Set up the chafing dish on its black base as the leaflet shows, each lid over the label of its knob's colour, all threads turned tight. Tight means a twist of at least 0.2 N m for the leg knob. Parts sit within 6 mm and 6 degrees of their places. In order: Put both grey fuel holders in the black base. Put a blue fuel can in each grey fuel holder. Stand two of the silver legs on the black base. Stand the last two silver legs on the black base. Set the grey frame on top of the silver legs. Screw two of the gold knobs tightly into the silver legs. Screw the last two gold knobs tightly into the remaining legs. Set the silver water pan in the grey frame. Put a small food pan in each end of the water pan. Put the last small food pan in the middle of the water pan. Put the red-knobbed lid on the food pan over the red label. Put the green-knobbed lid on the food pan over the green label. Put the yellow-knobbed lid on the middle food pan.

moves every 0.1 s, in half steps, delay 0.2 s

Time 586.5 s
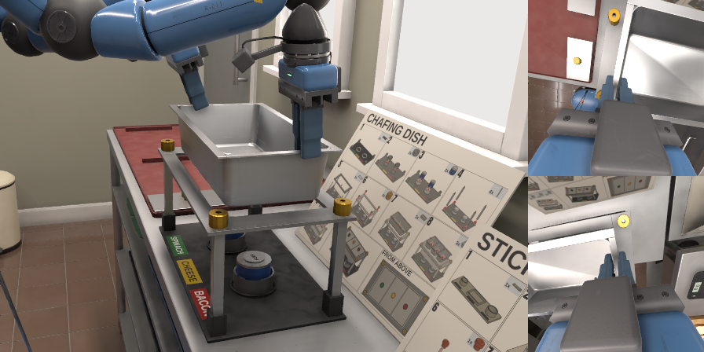C518 R519553444508600505534502406012e436511451 L473551515531594516535504407012e385522537

R486502502499502498500 L494502502503502501500
R480514499499504498500 L493514503503504501500
R486532502 L494532502
R495546504498500501500 L498546501
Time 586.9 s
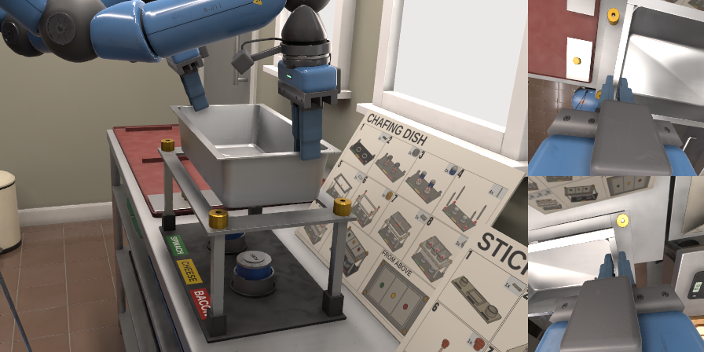C518 R518553444509599505533502406012e435512451 L473552515531594516535504406012e384522537

R498556505 L503556501
R499556507 L504556500
R499550507 L502550499
R497542508 L501540497
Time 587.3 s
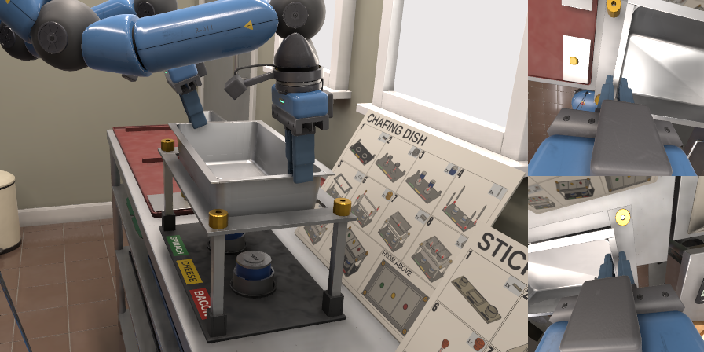C518 R517563444509600505532502405012e433515451 L473562516531594515533504406012e382524538

R496532506 L499530498
R494520507 L499518498
R496508506 L501508497
hold
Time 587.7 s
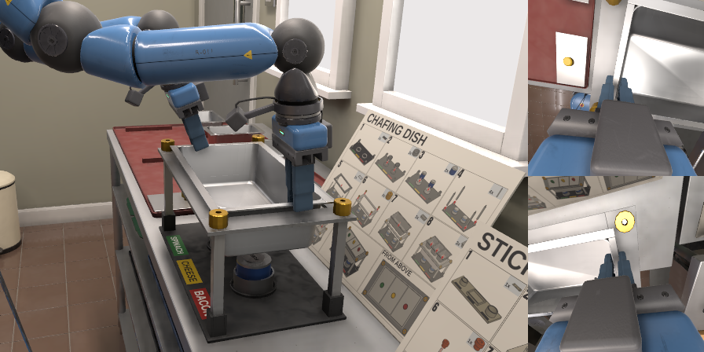C518 R518573444509600504532501405012e433515451 L473572516531594516534505406012e382525538

hold
R496508506501500502518 L501504497500500500517
hold
hold
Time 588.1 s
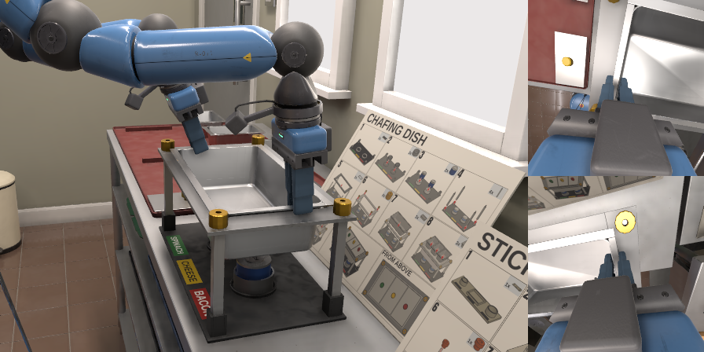C518 R518574444509599504532501405012e433515452 L473573516531594516534504406012e382525538

hold
hold
R500508496500500500500
R499506498500500500522 L501500502501502502523
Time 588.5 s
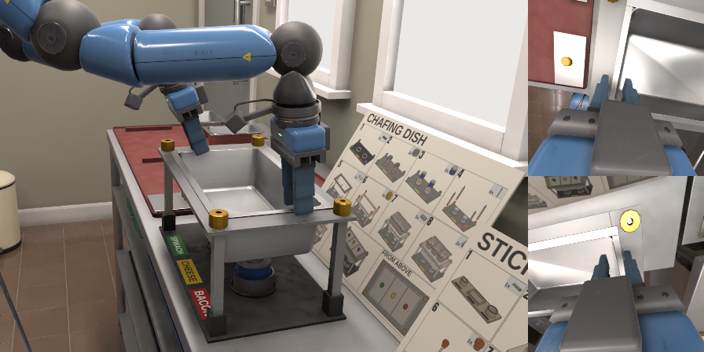C518 R517574446509600504532501405030e433515452 L473573516532594515534504406029e382524538

R495494509 L499490509501506502500
R491480525 L496478521501512502500
R482470557501500497500 L490480543502522506500
R472470585502498495500 L485488563503530507500
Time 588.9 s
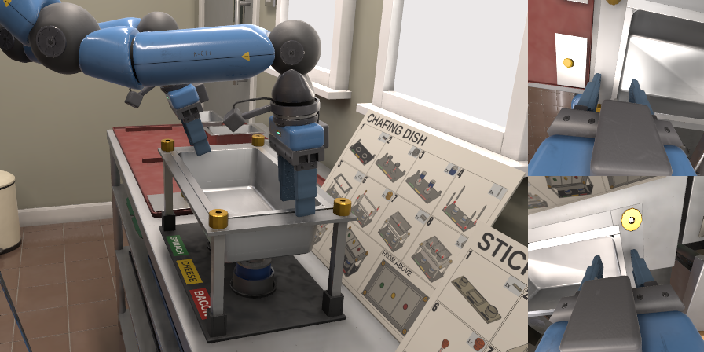C518 R517573447509600504532501405052e432516452 L473572517531594515530505405052e381525539

R466474596502498495500 L483490570503534507500
R469476593 L484492567503534507500
R478482572501500497500 L487494553503526507500
R487488547 L492496534502518506500
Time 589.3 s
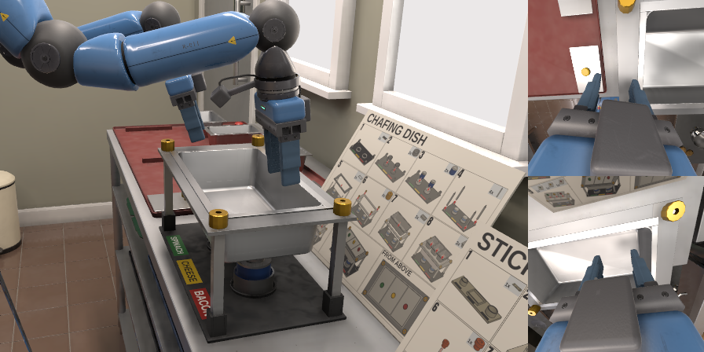C518 R510566467512599505533501406052e425523461 L469569532529595509504508400052e377530548

R494496522502500499500 L495498515502510504500
R498498505
L500500500500500500500
L500500500
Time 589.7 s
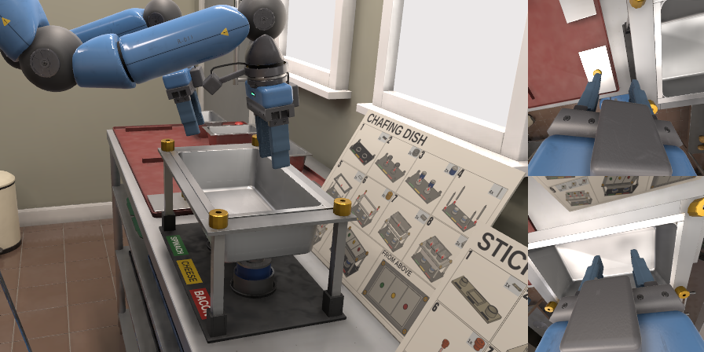C518 R508564474513599506533501406052e423525464 L468568537527596507495509401052e377531550

hold
hold
R501500502 L501498502
R501500502 L502498504
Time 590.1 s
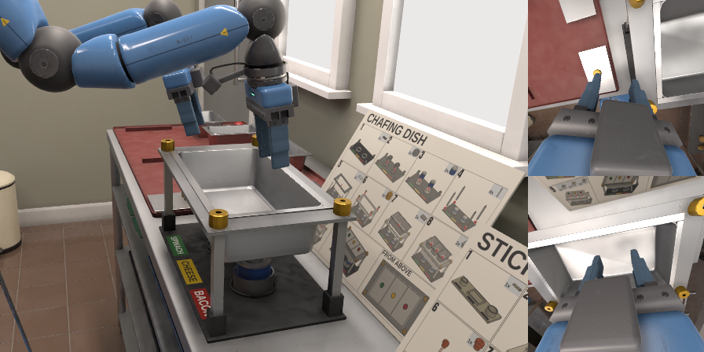C518 R508564474513599506533501406052e423525464 L468568537527596507495509401052e377531550

hold
hold
hold
B501502500
B504508500
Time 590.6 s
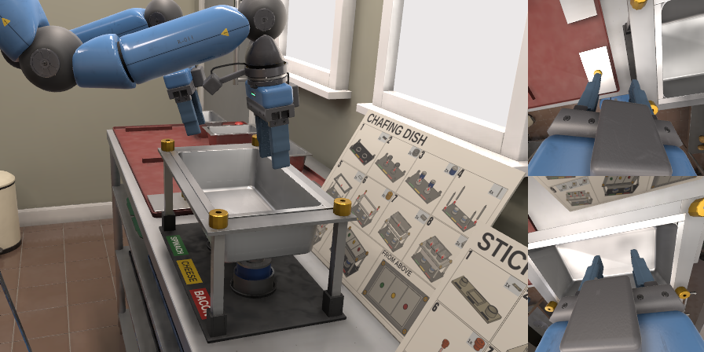C518 R508564474513599506533502406052e423525464 L469568537527596507495509401052e377530550

R501500502 B507516500
B510525500
B513532501
B516539501
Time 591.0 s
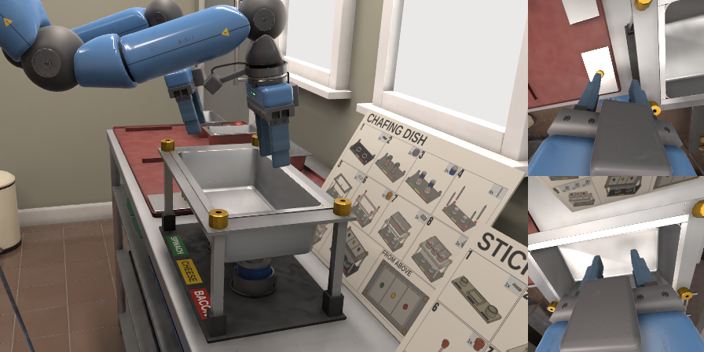C518 R509564477513599507533502406052e423525468 L469568540527596508495509401052e377530554

B518545500
B520551500
B522555500
B524558500
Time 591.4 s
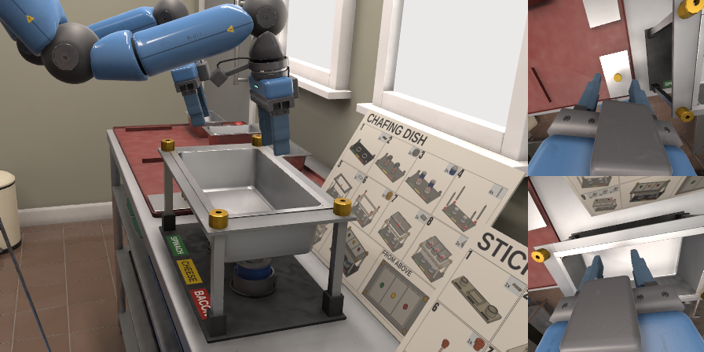C518 R509564499513599506533502406052e424525492 L470568562527596507495509401052e378530578

B525561500
B525563501
B526564501
B526563500
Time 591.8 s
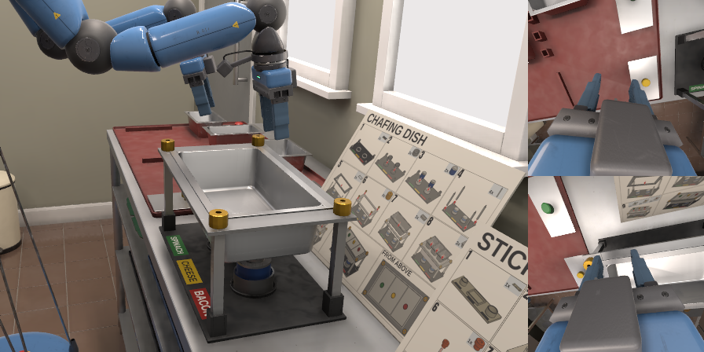C518 R510564523513599506533502406052e425525514 L471568587527596507495509401052e379530600

B525561500
B523558500
B522555500
B520550500
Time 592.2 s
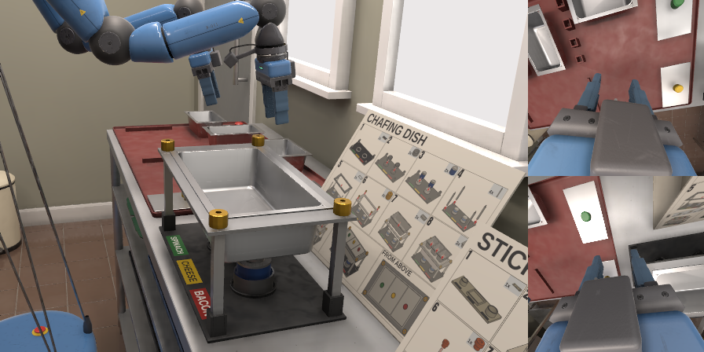C518 R512564558513599506533501406052e426525551 L472568621527596507496509400052e380531637

B518544501
B515538501
B513531500
B510523500
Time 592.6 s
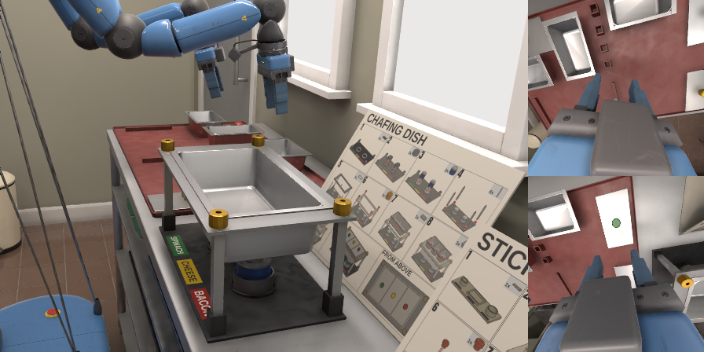C518 R512564582513599506533501406052e427525573 L472568645527596507496509400052e381531659

B506515500
B502507500
hold
hold
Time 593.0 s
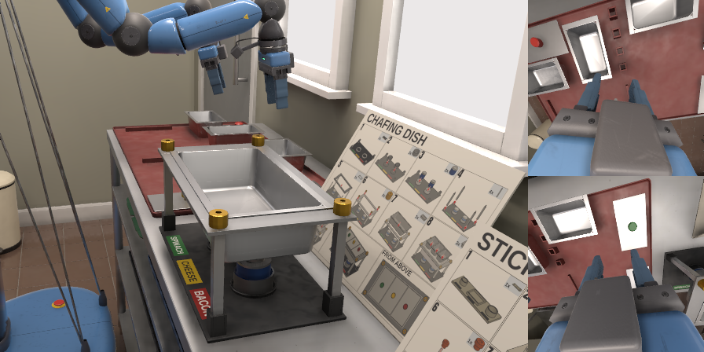C518 R513564591513599506533501406052e427525580 L473568654527596507496508400052e381531666

hold
hold
hold
hold
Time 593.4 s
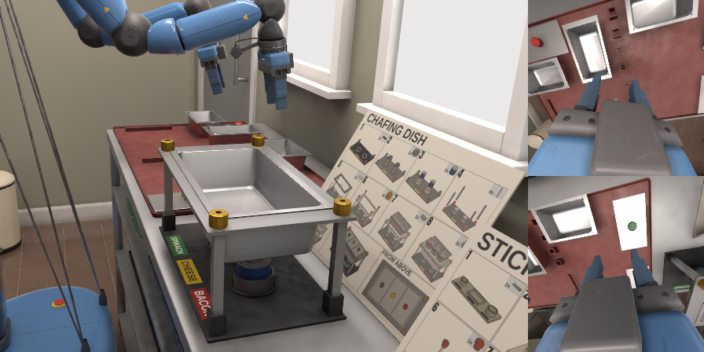C518 R513564590513599506533502406052e427525580 L473568653527596508496509401052e381530666

hold
hold
hold
R492508523 L494506518501510502500
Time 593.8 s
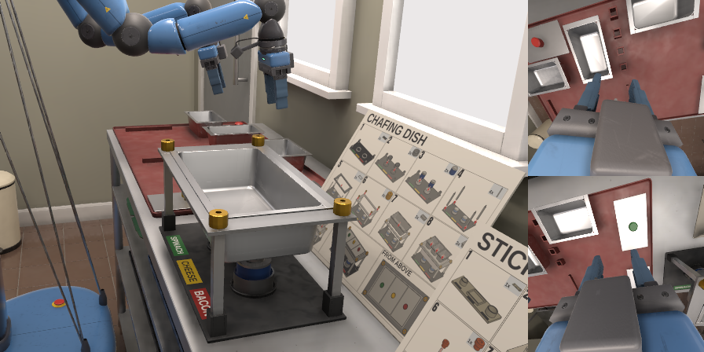C518 R513564591513599506533501406052e427525581 L473568654527596507496509400052e381530666

R482516551501500497500 L490516539502520504500
R474522578500500496500 L486524555500526506500
R469526593500500496500 L483526568501532508500
R466530596502498495500 L480528573504536509500
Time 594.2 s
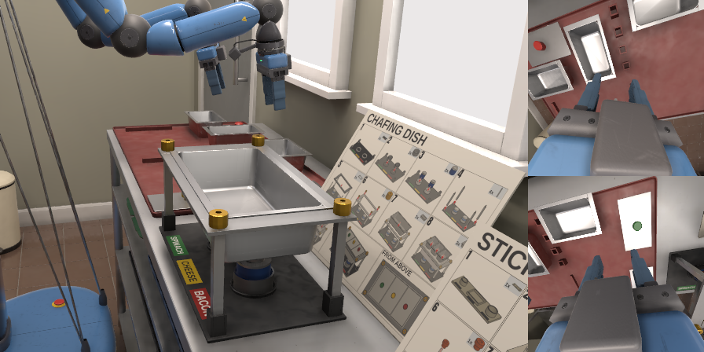C518 R511566596514599507533502406052e425526583 L472570657526596506488509401052e380532668

R467530594502498495500 L481528570504536509500
R467530594503500497500 L481528569504534509500
R469530593503500497500 L481528569503534507500
R469530593502500495500 L481528569503536507500
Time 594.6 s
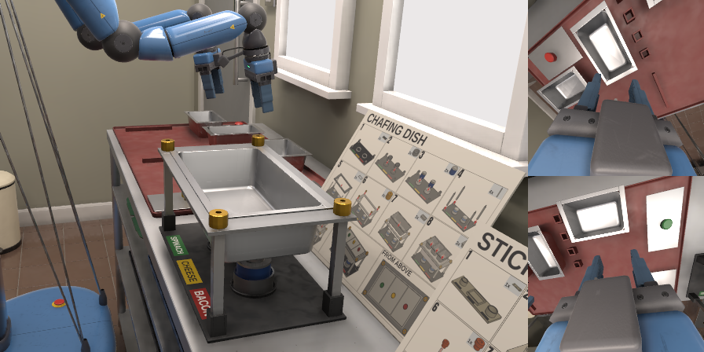C518 R503574619518598507534501406052e417530592 L467577675520598501459509409052e377534677

R468530595502500495500 L481528570504536509500
R466528596502498495500 L482528572504534509500
R468528595 L482528572503534507500
R470530595502500495500 L481528570503536507500
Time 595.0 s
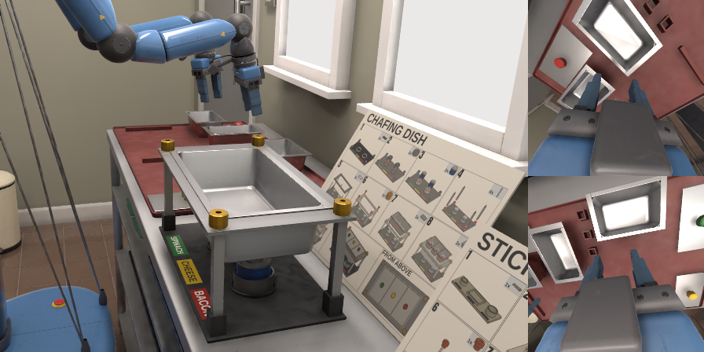C518 R497580637521597509534501406052e413531597 L464583688514599499439508421052e376534681

R468530595502500495500 L481528570504536509500
R467530594502498495500 L480528571504536509500
R468528591 L481528569504534509500
R471530581503500497500 L483528563503532507500
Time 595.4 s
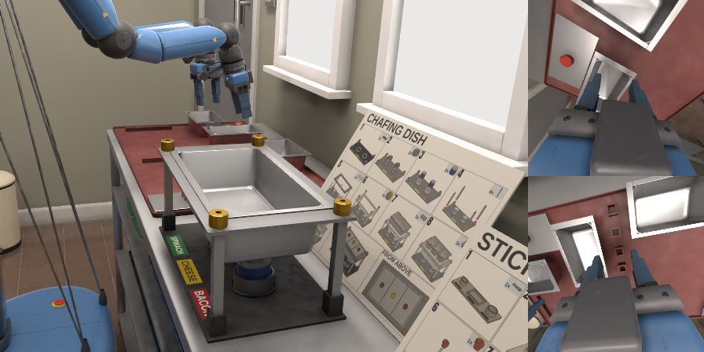C518 R489587661525596510535500406052e411528608 L459590706506600498417504444052e378532689

R476530568503500497500 L485528554502528506500
R486532540 L491532532502516504500
R495530515 L498532512
R499518503 L498520501
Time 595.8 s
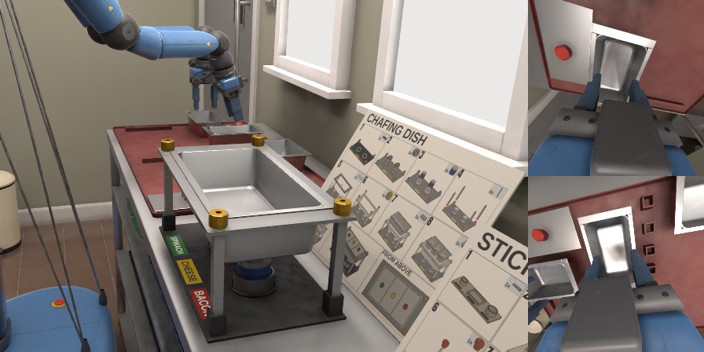C518 R484593677527596511535501406052e411525615 L456596718501600499407501462052e380530693

R499506498
hold
hold
L500500500
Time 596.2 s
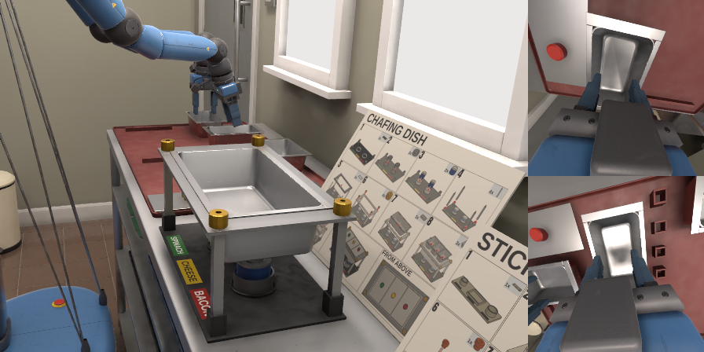C518 R483598679527596511535501406052e412523617 L456600720500600499407500464052e381530694

hold
R499500498
hold
hold
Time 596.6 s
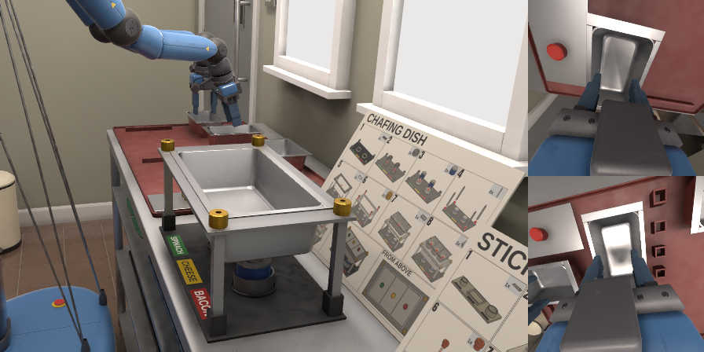C518 R483598679527596511535501406052e412523617 L456600720501600499407500464052e381530694

hold
hold
R500518496499500498500 L500514500500502500500
R501536491 L502530499
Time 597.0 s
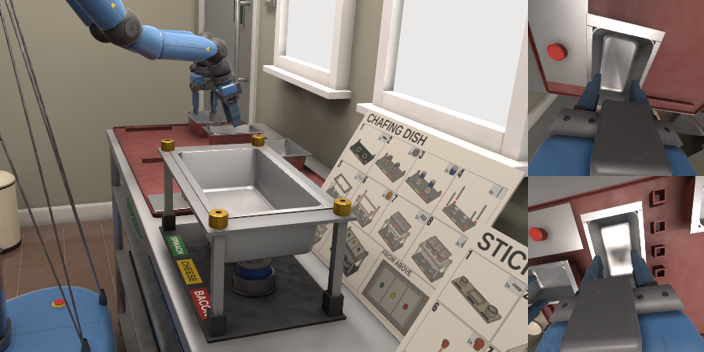C518 R483598679527596511535501406052e412523617 L456600720501600499407500464052e381529694

R500540494 L502534499
R501532497500500500520 L502528499503500501519
R500516500 L499516498
R500502500 L499502498500500500500
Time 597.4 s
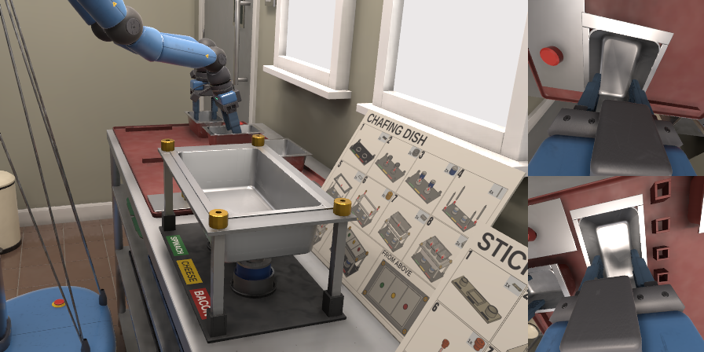C518 R483605677528596511535500406052e413522618 L456606720500600499406500465052e382528694

hold
L498496501
hold
hold
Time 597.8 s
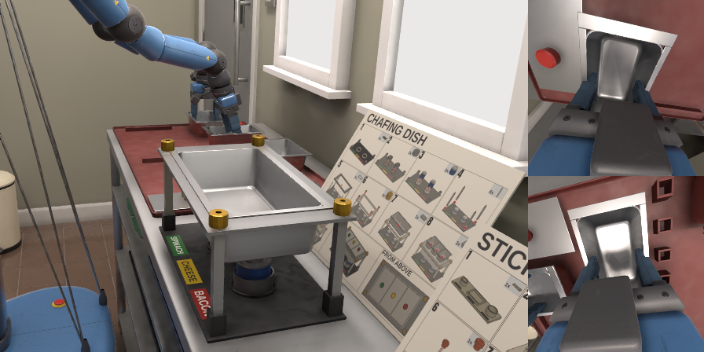C518 R483606677527596511535500406067e414521619 L456607719500600500406500465066e383528694

hold
R500492500 L499494498
R498472501 L500476494500498500500
R498450494 L500460485500494500500
R499440470 L501456456500484500500
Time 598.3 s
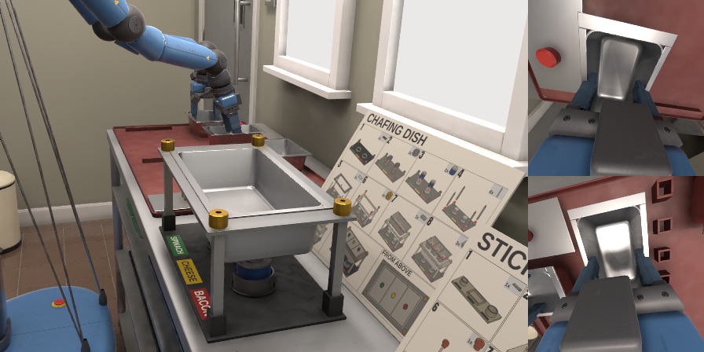C518 R483605678527596511535500406067e413522618 L456606719500600500406500465066e382529694

R500442442 L504458425500472500500
R500452416 L506460411500466500500
R500462400 L508460408500466500500
R500466396 L507462406500466500500
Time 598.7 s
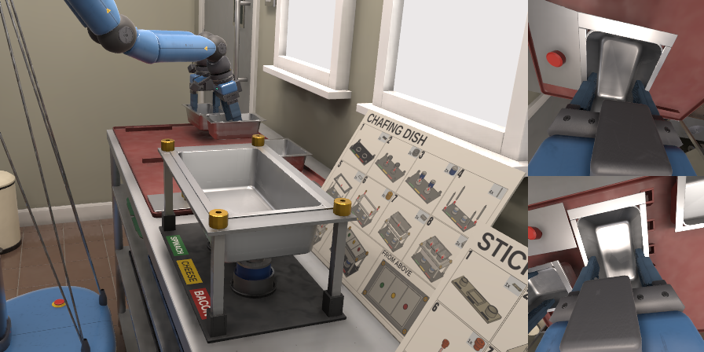C518 R483593669528596511535500406067e407531607 L457597708500600500413500450066e379532687

R500466396 L507462406500466500500
R500466396 L508462410500464500500
R500466396 L506460411498464501500
R503466397500502500500 L506460409498466501500
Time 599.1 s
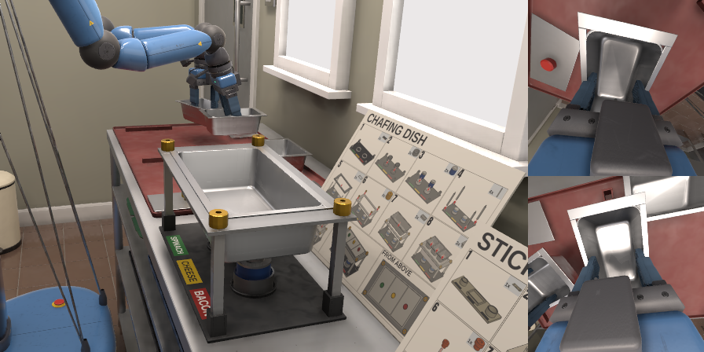C518 R483585646527596511535501406067e400538594 L458589687500600500429500429066e379532680

R503466397 L508460408500466500500
R500466396 L508462408500464500500
R500466396 L506462409499464498500
R501466398 L506460409497466499500
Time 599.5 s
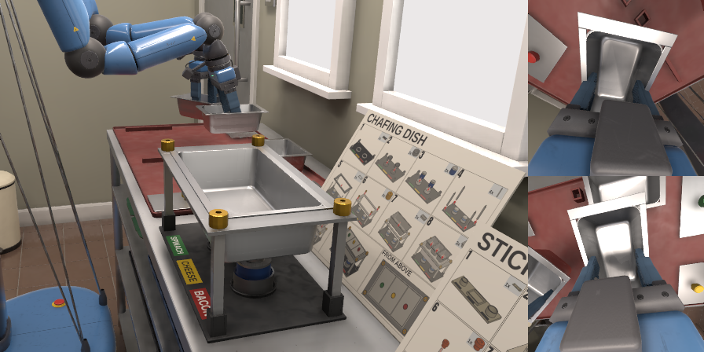C518 R484578624528595511535501406067e395541586 L460581667500600500451500413066e381531672

R501466398 L506460409498466501500
R503464397 L506462409500464500500
R502464395498502501500 L508460410500464500500
R500466396 L508460408498466501500
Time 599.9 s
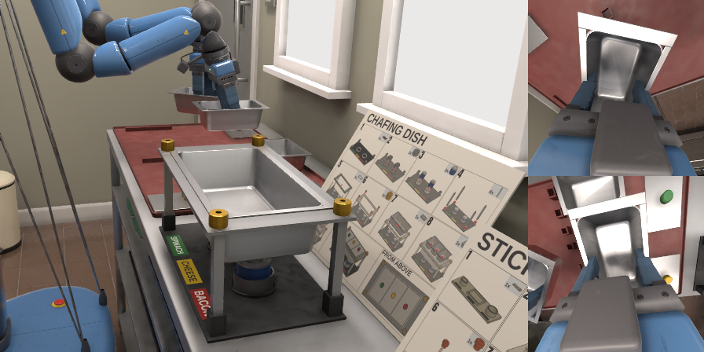C518 R484570601528595511535501406067e394542579 L461572647500600500476500403066e385527664

R500466396 L506460409498466501500
R501464398 L506462409500466500500
R501464398 L506460409500464500500
R501466398 L506460411500464500500
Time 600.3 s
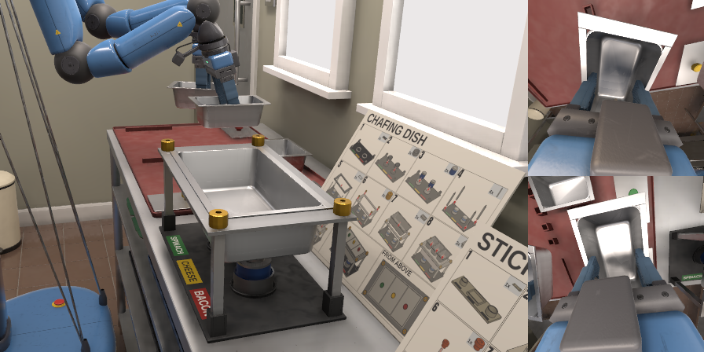C518 R484563578527596511534501406067e396541574 L463564627500600500502500400066e391520654

R501466402 L506462415499468498500
R500472422 L504470431499474498500
R499480446499502498500 L502478454498482501500
R500488474 L502488478498490501500
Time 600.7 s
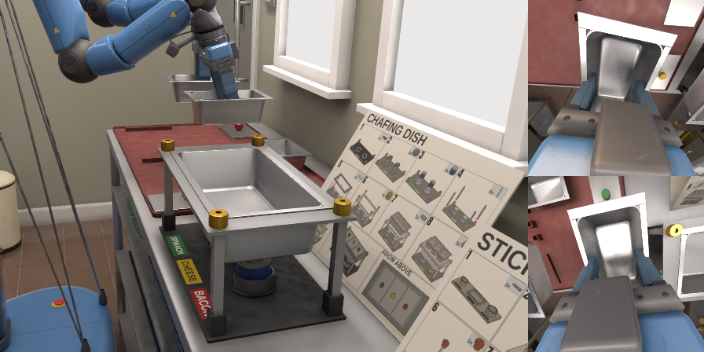C518 R484556558527596511534501406067e400539568 L465557609500600500525500403066e394513645

R500494494 L500494496
hold
hold
hold
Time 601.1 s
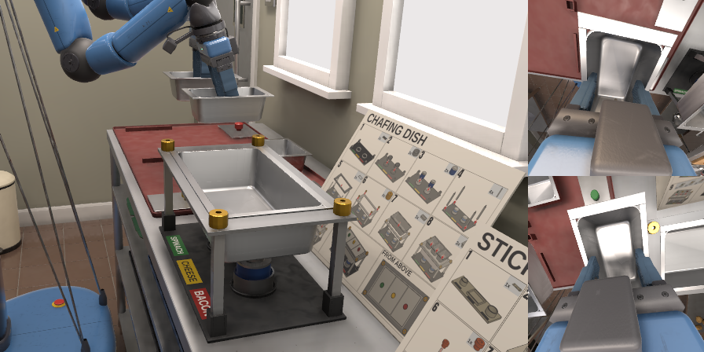C518 R484554551528595511534501406067e402538566 L465554603500600500534500406066e396509641

hold
hold
B500497500
B498488500
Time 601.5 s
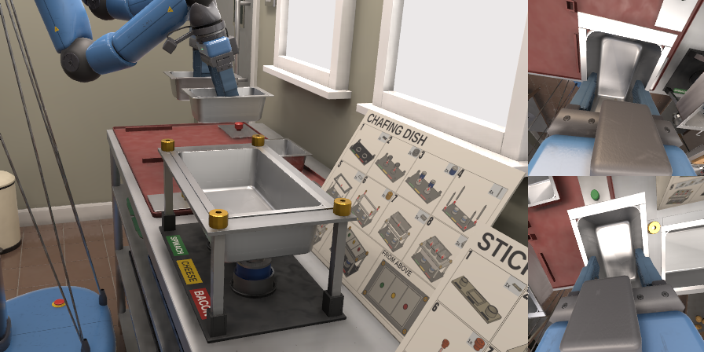C518 R484554551528595510533500406067e402538566 L465554603500600500534500406066e396509642

B497477500
B496468500
B495463500
B494462500
